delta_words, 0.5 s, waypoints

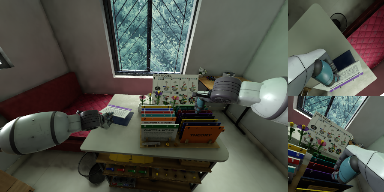R 329 385 460, 3 99 10, 28 -11 95, 1, tips 21 43 153, 24 73 155, 9 54 93. L -238 495 526, 22 18 96, 8 -98 17, 0, tips 23 -48 153, 25 -67 155, 9 -56 78. Base. Head 0 32. Camera 570, 0 53 85, 100 0 0

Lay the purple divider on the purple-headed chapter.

R right 1 down 7 near 1 tipaway 0 close 1t500500500i500500500m500500499 L down 6 tipaway 0t504479492i503518493m500500500 B500500500 E500501
